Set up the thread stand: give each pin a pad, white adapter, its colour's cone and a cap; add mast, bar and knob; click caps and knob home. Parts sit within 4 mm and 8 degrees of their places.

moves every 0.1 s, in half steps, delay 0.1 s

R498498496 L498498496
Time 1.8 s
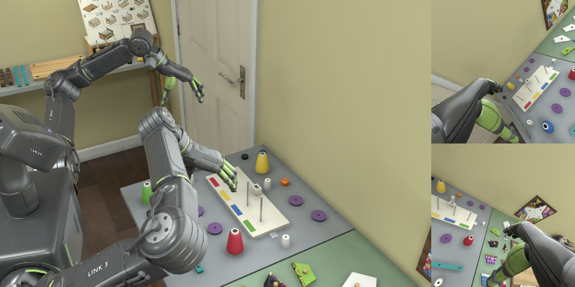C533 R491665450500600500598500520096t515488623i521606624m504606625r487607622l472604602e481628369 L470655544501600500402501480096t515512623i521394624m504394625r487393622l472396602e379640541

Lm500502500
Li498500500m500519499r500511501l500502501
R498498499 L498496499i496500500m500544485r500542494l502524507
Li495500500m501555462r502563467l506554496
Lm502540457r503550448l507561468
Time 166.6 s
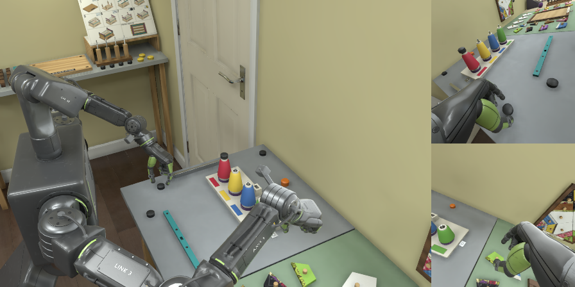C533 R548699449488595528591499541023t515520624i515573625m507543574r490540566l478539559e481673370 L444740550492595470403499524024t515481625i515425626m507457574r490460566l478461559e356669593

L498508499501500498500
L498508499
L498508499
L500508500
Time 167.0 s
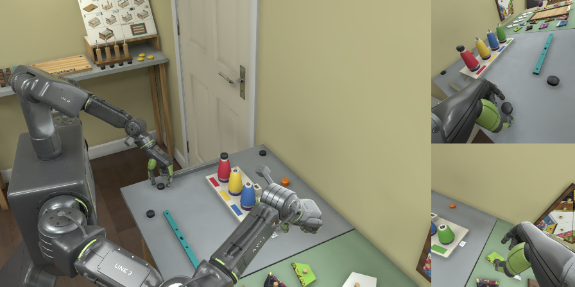C533 R548699449488595528591499541023t515520624i515573625m507543574r490540566l478539559e481673370 L444743550492595470403500524024t515481625i515425626m507457574r490460566l478461559e357669593

L500508500
L498510499
L498498499
hold
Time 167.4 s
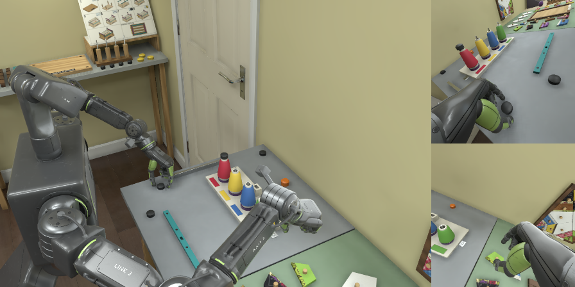C533 R547699449488595528591499541023t515520624i515573625m507543574r490540566l478539559e481673370 L445744550493595470403500524025t516481625i515426626m507457574r490460566l478461559e358669593

L498498499
hold
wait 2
Lt500495500i500505500
L497498500t500487500i500513500
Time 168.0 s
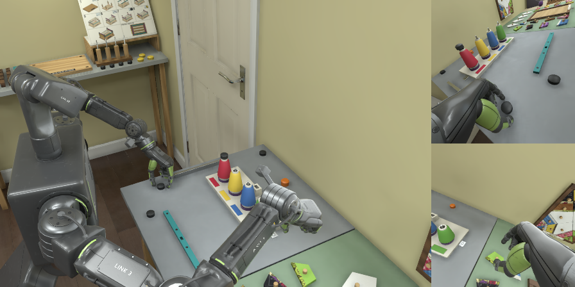C533 R548699449488595528591499541023t515520624i515573625m507543574r490540566l478539559e481673370 L444744550493595470403500524024t515480625i515426626m507457574r490460566l478461559e358669593

Lt500487500i500513500
Lt500494499i500506499m500500499r500500499
Lt500494498i501506498m500500497r500500497l501500498
L498488499500498500500t500495498i501505498
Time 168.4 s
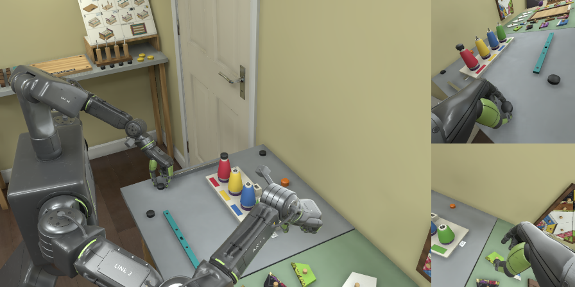C533 R548699449488595528591499541023t515520624i515573625m507543574r490540566l478539559e481673370 L444744550493595470403500524012t515473625i515434626m507456573r490460565l479461559e358669593

L501470498500496500500m500500497r500500497l501500497
L522452493500490500500t500496499i500504499m500500497r500499497
L547444489500480500500l500499498
L570444484500472500500
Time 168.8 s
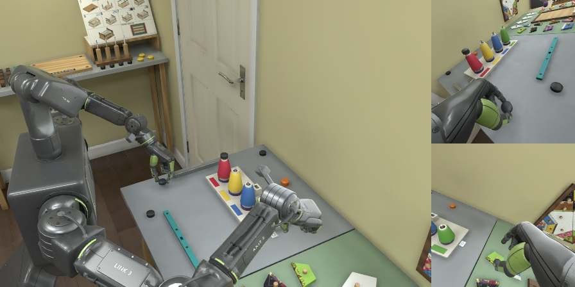C533 R547699449488595528591499541023t515520624i515573625m507543574r490540566l478539559e481673370 L448736550494595470402500518013t515473625i515434626m507456570r490460562l479461556e357669593

L586448483500470500500
L594452481500468500500
L597456481500466500500
L595456479500466500500
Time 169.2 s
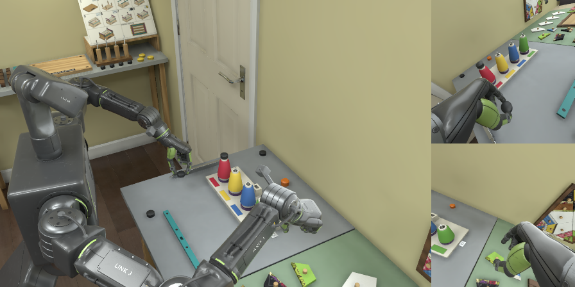C533 R548699449488595528591499541023t515520624i515573625m507543574r490540566l478539559e481673370 L467726546501595469400500495013t515473625i515434626m507456569r490459561l479460555e372670596

L594456481500466500500e606490499
L594454481500466500500e609484489
L594456481500468500500e606482482
L595456479501468498500
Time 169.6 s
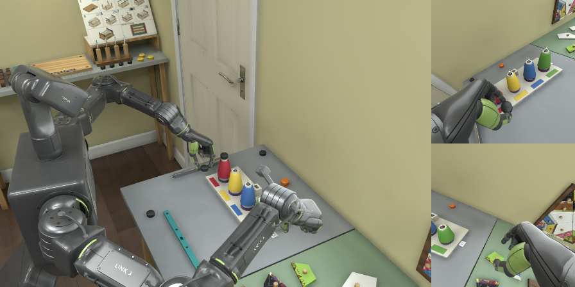C533 R548699449488595528591499541023t515520624i515573625m507543574r490540566l478539559e481673370 L488716542509595470404499471013t515473625i515434626m507456569r490459561l479460555e395668596

L593460480501468498500
L580468483501472498500
L564478486501478498500
L539494491500488500500
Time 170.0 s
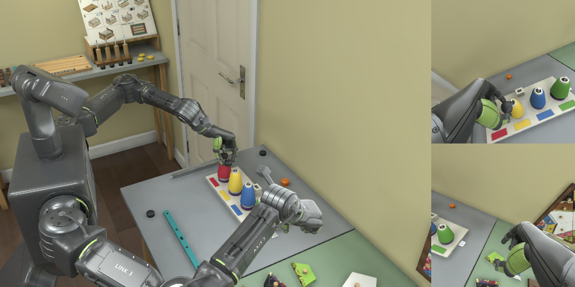C533 R548699449488595528591499541023t515520624i515573625m507543574r490540566l478539559e481672370 L508709538515595473413500451013t515473625i515434626m507456569r490459561l479460555e416665589

L518506496500494500500
L504510501
hold
hold
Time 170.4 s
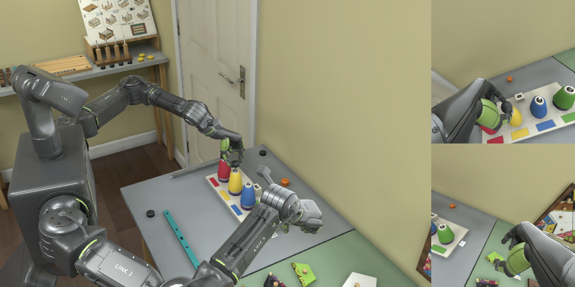C533 R548699449488595529591499541023t515520624i515573625m507543574r490540566l478539559e481672370 L512710537516595473415500447013t515473625i515434626m507456569r490459561l479460555e422665586

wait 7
L498500499
L498504499
L498508499
L497508500
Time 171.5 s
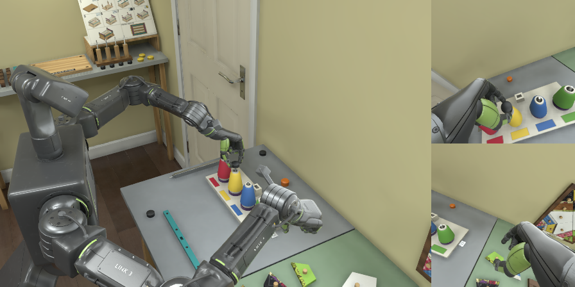C533 R548699449488595529591499541023t515520624i515573625m507543574r490540566l478539559e481672370 L512711537516595473415500447013t515473625i515434626m507456569r490459561l479460555e422665586

L497508500
L497508500
L497508500e500500500
L499508502e500496500
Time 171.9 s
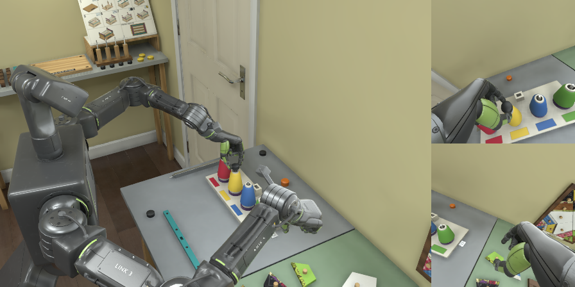C533 R548699449488595529591499541023t515520624i515573625m507543574r490540566l478539559e481672370 L512713537516595473415500447013t515473625i515434626m507456569r490459561l479460555e422667586

L499508502
L497506500
L497504500
hold
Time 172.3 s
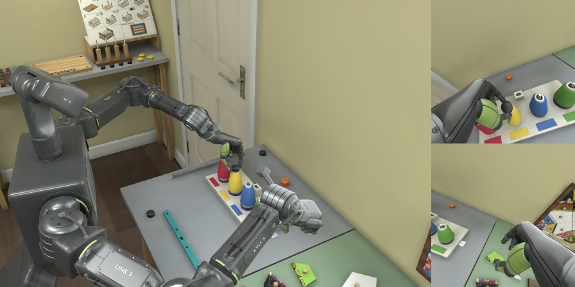C533 R548699449488595529591499541023t515520624i515573625m507543574r490540566l478539559e481673370 L512715537517595473415500447013t516473625i515434626m507456569r490459561l479460555e422666586

Lt499495499i501505499m500500499r500499499
Lt499494499m500500498l500500499
Lt499496499i500503499m500500499r500500499
Lt500499500i500501500m500500501r500501500l500500501
Lt500502500i500498500r500501501l500500501
Lt500504500i500496500r500500501
Lt500508500i500492500m500500501r500500501
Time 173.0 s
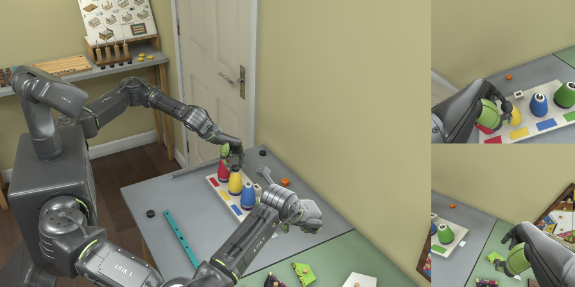C533 R548699449488595529591499541023t515520624i515573625m507543574r490540566l478539559e481673370 L512715537516595473415500447015t516474625i515433626m507456569r490460561l478460555e422666586

Lm500500502r500500502l500500502
Lt500504500m499500504
Lr500500502
Lm500500503r500500502l500500501
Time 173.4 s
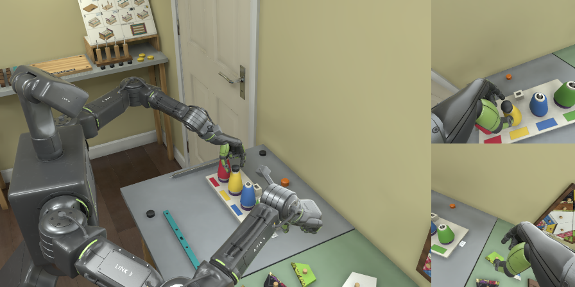C533 R548699449488595529591499541023t515520624i515573625m507543574r490540566l478539559e481673370 L512716537516595473415500447025t515481625i515425626m506457573r490460564l478460558e422667586

Lr500500502
Lm500500501r500500502
Ll501501502
L497494500
L497484500
L499472504
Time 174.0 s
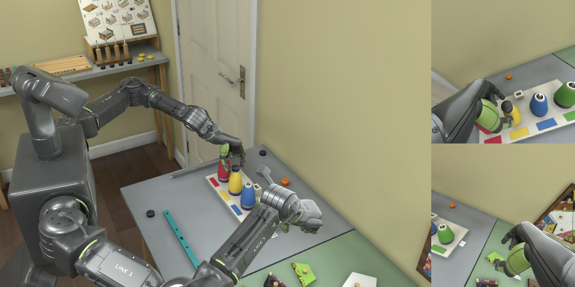C533 R548699449488595529591499541023t515520624i515573625m507543574r490540566l478539559e481673370 L512715537516595473415500447025t515481625i515425626m506457574r490460566l479461560e422666586

L502462511498496499500
L511464530498490499500
L526484560498482496500
L537508585496476495500
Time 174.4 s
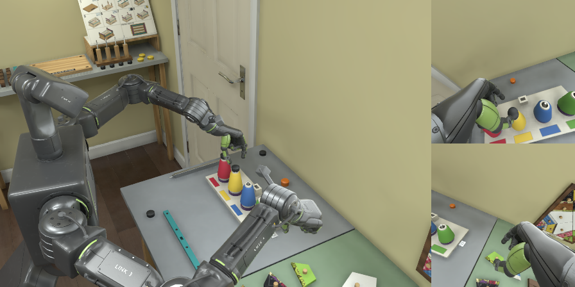C533 R548699449488595529591499541023t515520624i515573625m507543574r490540566l478539559e481673370 L514708542518595474418500443025t515481625i515425626m506457574r490460566l479461560e421664587

L541522595495474497500
L542524593495474497500e504514498
L541526591496476495500e509510494
L540528592497474493500
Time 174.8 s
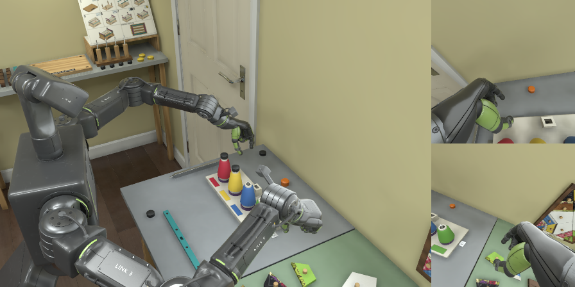C533 R548699449488595528591499541023t515520624i515573625m507543574r490540566l478539559e481673370 L524713562526593474430499429025t515481625i515425626m506457574r490460566l479461560e421667587

L540528592497474493500
L540528589497474493500
L540528589497474493500
L540534585499476494500
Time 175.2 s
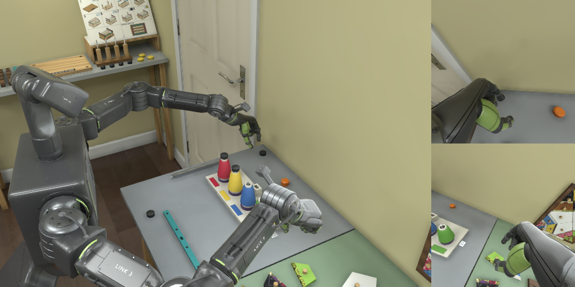C533 R548699449488595528591499541023t515520624i515573625m507543574r490540566l478539559e481673370 L533720582534591477445500417025t515481625i515425626m506457574r490460566l479461560e425671585

L537546580499476494500
L530552565499476494500e542526461
L519554543499480494500
L509546519501486496500
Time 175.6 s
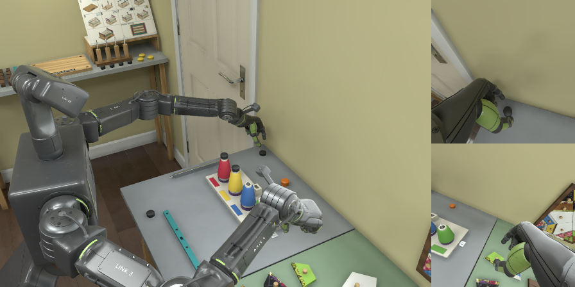C533 R548699449488595528591499541023t515520624i515573625m507543574r490540566l478539559e481673370 L541730598540590482460500409025t515481625i515425626m506457574r490460566l479461560e433676578

L501534506501492498500
L500520500
L498508499
hold
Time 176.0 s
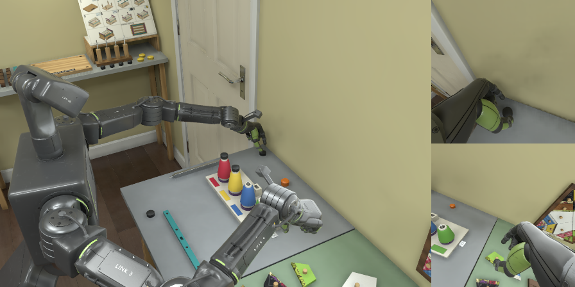C533 R548699449488595528591499541023t515520624i515573625m507543574r490540566l478539559e481673370 L542737600542589484464500407025t515481625i515425626m506457574r490460566l479461560e436680575

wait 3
L498498499
L497502498
L496508495498500499500
L495508497
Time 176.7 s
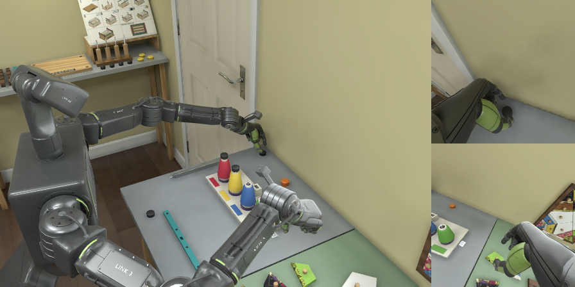C533 R548699449488595528591499541023t515520624i515573625m507543574r490540566l478539559e481673370 L542738599542589484464500407025t515481625i515425626m506457574r490460566l479461560e436681574

L497508498
L498506499
L498508499
L498508499
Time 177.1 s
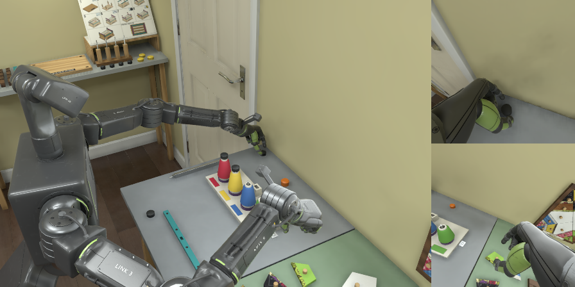C533 R548699449488595528591499541023t515520624i515573625m507543574r490540566l478539559e481673370 L542740599542589484464500407025t515481625i515425626m506457574r490460566l479461560e436682574

L497508498
L497506498
L498508499
L498508499
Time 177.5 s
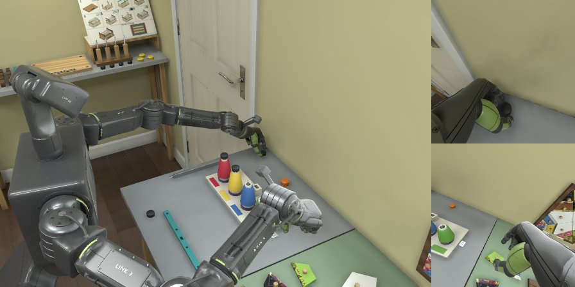C533 R548699449488595528591499541023t515520624i515573625m507543574r490540566l478539559e481673370 L541743599542589484464500407025t515481625i515425626m506457574r490460566l479461560e437683574

L498508499
L497508500
L497498498
Lt499499500i499500500
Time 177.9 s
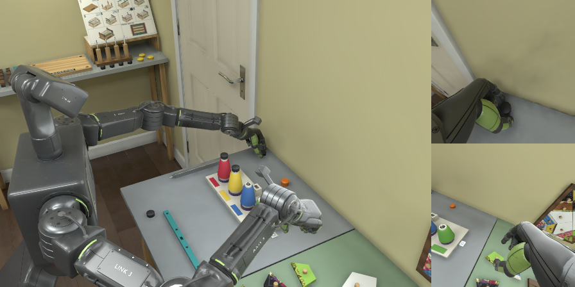C533 R547698449488595529591499541023t515520624i515573625m507543574r490540566l478539559e481672370 L542744599543589484464500407025t516481625i516425626m506457574r490460566l479461560e437684573

L497498500
hold
hold
L497498500
L497498500t500492500i500508500
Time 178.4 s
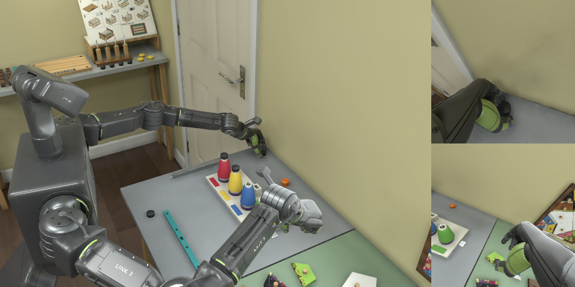C533 R548699449488595529591499541023t515520624i515573625m507543574r490540566l478539559e481673370 L542744599542589484464500407024t515481625i515426625m506457574r490460566l479461560e437684573

Lt500487500i500512500
Lt500488500i501513500
Lt500495499i501505499l500500499
Lt500493497i501508497m500500497r500500497l500500497
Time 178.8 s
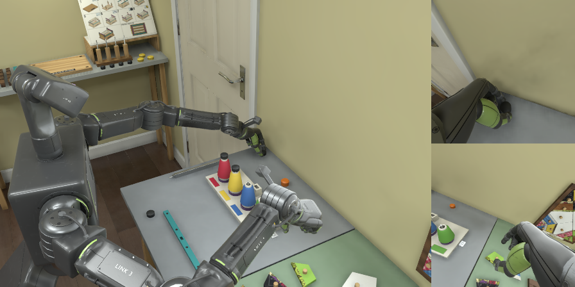C533 R548699449488595528591499541023t515520624i515573625m507543574r490540566l478539559e481673370 L542743599543589484464500407012t515472625i515433627m506457574r490460566l479461560e437684573

Lt500495498i500506498
L497494500t500496499i500504499m500500497r500500497l501500497
L496482499m500500497r500500497
L497464498500502500500m500500497r500499498l500499498
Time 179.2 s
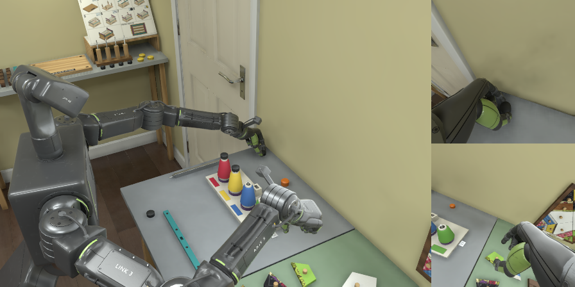C533 R548699449488595528591499541023t515520624i515573625m507543574r490540566l478539559e481673370 L542743599542589483464500407013t515473624i515434626m506456571r490460562l479461556e437684573

L495442487500510500500
L491428471500518500500
L485428448500522500500
L480440424500524500500e470468528
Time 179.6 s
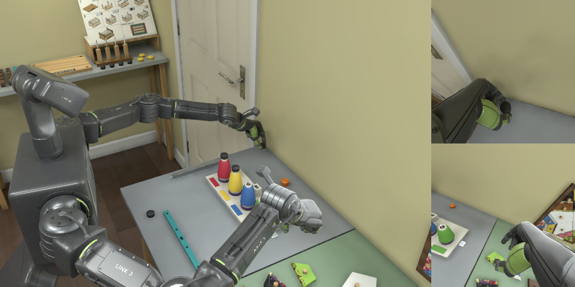C533 R548699449488595528591499541023t515520624i515573625m507543574r490540566l478539559e481673370 L540729593540589479454500411013t515473624i515434626m506456568r491459561l479460555e431678579

L478454411500526500500
L477466405500526500500
L476472402500526500500t501495499i501505499m500500499r499500499
L476474402499526502500t501493499i501507499l500500499
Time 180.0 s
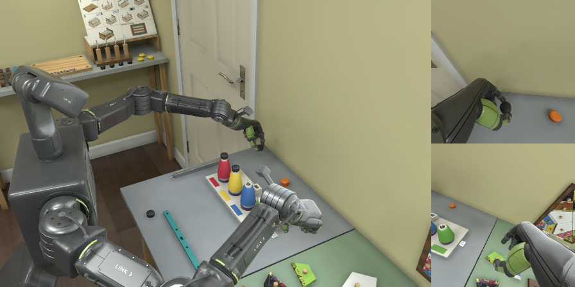C533 R548699449488595528591499541023t515520624i515573625m507543574r490540566l478539559e481673370 L535721573536589473438501421013t515473624i515434626m506456568r490459561l479460555e426674584

L476474402499526502500t501492498i501507498m500499498r500499498
L475472404497524500500i501508498m500499498r500499498l500499498e503486500
L475472404498526499500i501507498e507484497
L476472402500526500500t501494499i501506499e509488494
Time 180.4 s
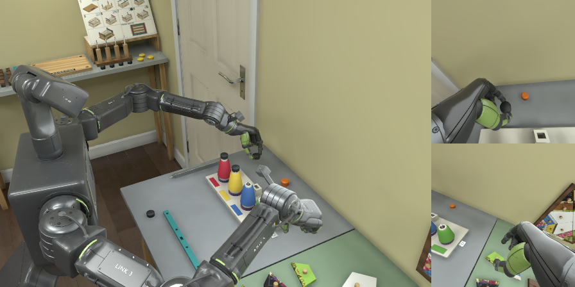C533 R548699449488595529591499541023t515520624i515573625m507543574r490540566l478539559e481673370 L531716554531589467427500432012t515472624i515434625m506456566r490458559l478459553e425672584

L476474402499526502500t501495499i500505499m500500501r500500501l501501501e513488492
L478470403500526500500
L477476405500524500500m500501502
L476478409500522500500r500500501l500500501
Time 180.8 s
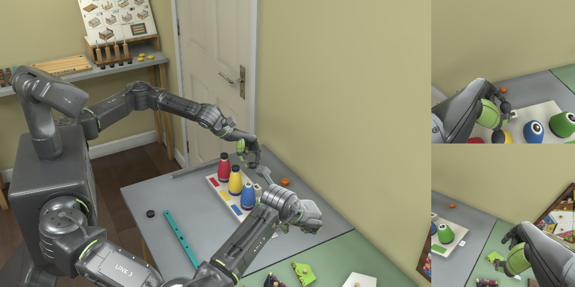C533 R548699449488595528591499541023t515520624i515573625m507543574r490540566l478539559e481673370 L526711533524589462415501447013t516472624i515433626m506456567r490458559l479460554e428669583

L480486427499520502500
L487494446499514502500
L492506470498508499500
L495512487
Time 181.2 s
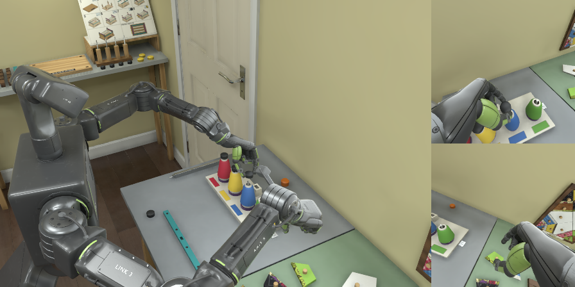C533 R548699449488595529591499541023t515520624i515573625m507543574r490540566l478539559e481673370 L522709518519589459409500458012t516472624i515433626m506457568r490458560l478460554e432668580

L497508498
hold
hold
L497498500
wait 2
L497500500
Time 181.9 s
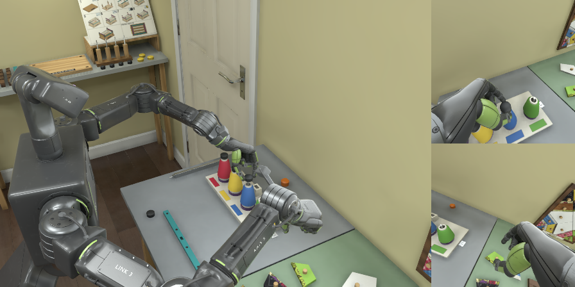C533 R548699449488595529591499541023t515520624i515573625m507543574r490540566l478539559e481673370 L522710517519589459409500459012t516472624i515433626m506457568r490458560l478460554e432670580

L497502500
L497506500
L497508500
L497508500
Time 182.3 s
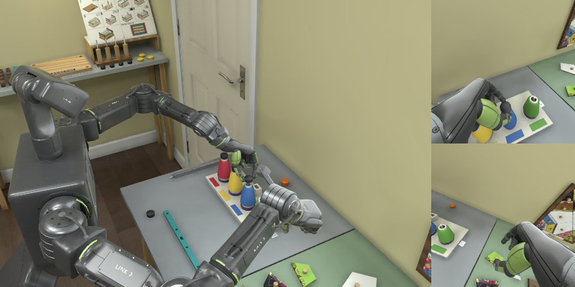C533 R548699449488595529591499541023t515520624i515573625m507543574r490540566l478539559e481673370 L522712517519589458409500459012t516472624i515433626m506457568r490458560l478460554e432670580

L497506500
L497508500t500495499
L497510500
L500510500
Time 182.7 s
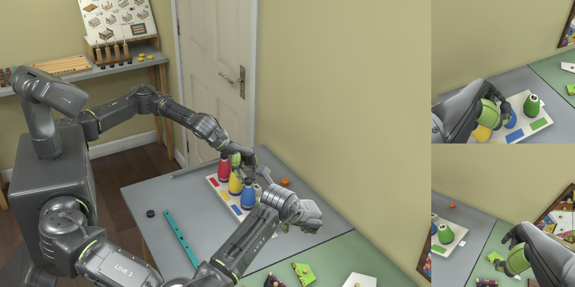C533 R548699449488595529591499541023t515520624i515573625m507543574r490540566l478539559e481673370 L522714517519589459409500459012t516472624i515433626m506457568r490458560l478460554e432671580

L500508500e505496496
L497508500e505494496
L497506500502500501500e500500500
L500498500500500500500
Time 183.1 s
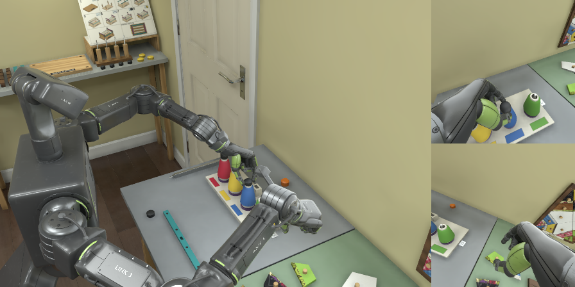C533 R547699449488595529591499541023t515520624i515573625m507543574r490540566l478539559e481673370 L522715517519589459409501459012t516473624i515434625m506457568r490458560l478460554e432671580

R499500502 Lt499494499i501505499
L497500500500500500500
L497498500
hold
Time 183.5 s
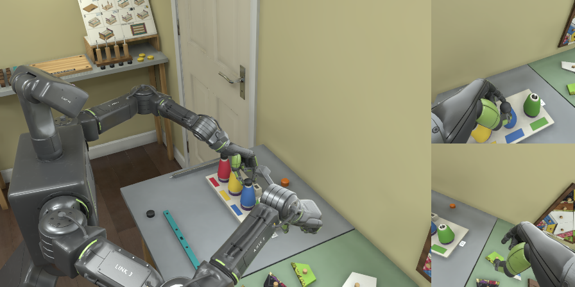C533 R548699449488595529591499541023t515520624i515573625m507543574r490540566l478539559e481673370 L522715517519589459409500459013t515473624i515434625m506457568r490458560l478460554e432671580

hold
Lt500495499i500503499
Lt500499500i500501500
Lt500501500i500499500
Lt500504500i500497500
Lt500505500i500495500
Lt500507500i500493500m500500502r500500502l500500502
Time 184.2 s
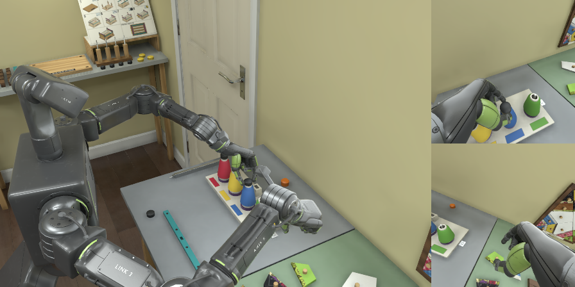C533 R548699449488595529591499541023t515520624i515573625m507543574r490540566l478539559e481673370 L522715517519589459409500459016t515476625i515432625m506456568r490458560l478460554e432671579

Lt500505500m500501503
Lt500502500m500500505
Lm500500504r500500502l500500502
L497498500m500499503
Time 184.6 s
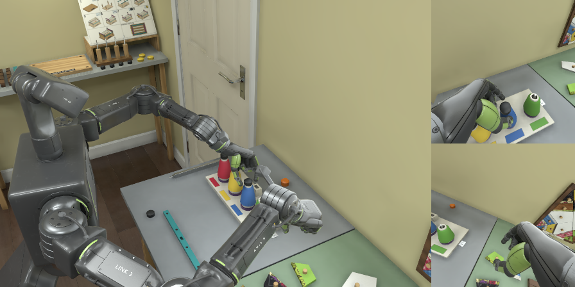C533 R548699449488595529591499541023t515520624i515573625m507543574r490540566l478539559e481673370 L522715517519589459409500459024t515481625i515426625m506457571r490458562l478460556e432671579

Lr500500502
Ll501500501
L497496500r500501501
L497488500r500501501
L497476500500502500500r500501501l500501501
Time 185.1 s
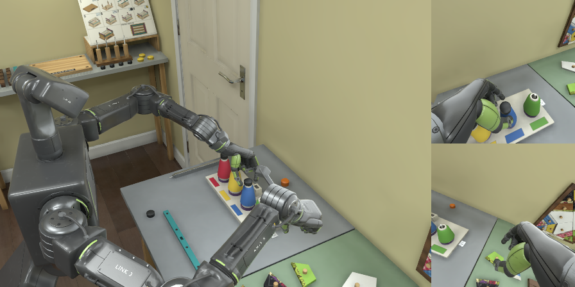C533 R548699449488595529591499541023t515520624i515573625m507543574r490540566l478539559e481673370 L522715517519589459409500459025t515481625i515426625m506456574r490459565l479460558e432671579

L490466500500506500500r500501501
L476462500500512500500
L445476498500522500500
L419494497500530500500
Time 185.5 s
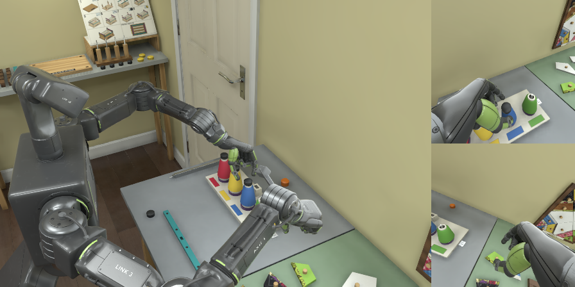C533 R548699449488595529591499541023t515520624i515573625m507543574r490540566l478539559e481673370 L518708517516589458406500465025t515481625i515426625m506456574r490460566l478461559e430668581

L407510496499534502500
L407516496499536502500e437502536
L409520494497536500500e435504533
L409520494499536502500e440508526
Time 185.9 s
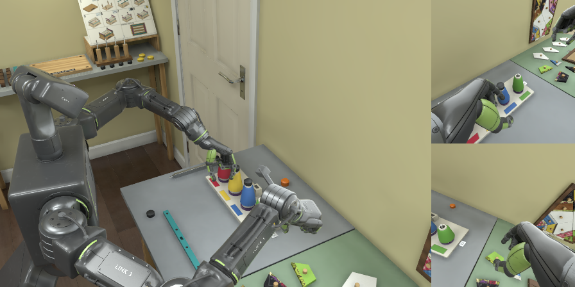C533 R547699449488595528591499541023t515520624i515573625m507543574r490540566l478539559e481673370 L499711516505589455401500490025t515481625i515426625m506456574r490460566l478461559e418669589

L409520494500536500500e439506523
L409522494500536500500
L409522494499536502500
L407520493499536502500
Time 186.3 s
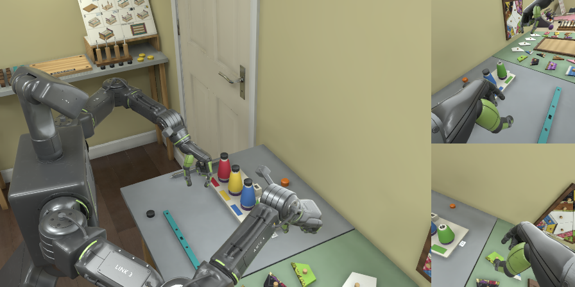C533 R548699449488595529591499541023t515520624i515573625m507543574r490540566l478539559e481673370 L479716515493589456401500516025t515481625i515426625m506456574r490460566l478461559e404670594

R498498499 L409520494499536502500
L410520492500536500500
L410522492500536500500
L411526494500536500500
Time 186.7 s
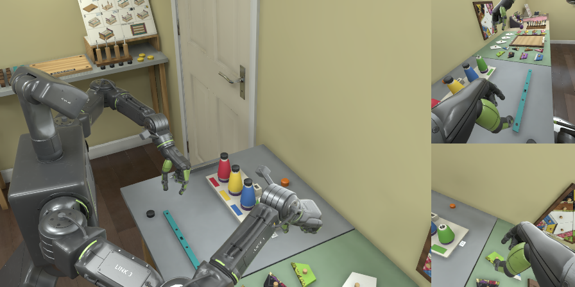C533 R548699449488595528591499541023t515520624i515573625m507543574r490540566l478539559e481673370 L459721514481589459409500541025t515481625i515426625m506456574r490460566l478461559e392672596

L419538494499534502500
L430548495499534502500
L452550495500528500500
L475546497500522500500
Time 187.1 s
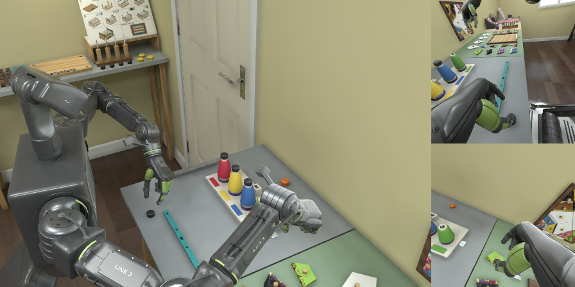C533 R547699449488595528591499541023t515520624i515573625m507543574r490540566l478539559e481673370 L441731513471589465423500564025t515481625i515426625m506456574r490460566l478461559e383675597

L488536499500512500500
L496524499500506500500e510504500
L498512499e507500500
L498502499e504496501
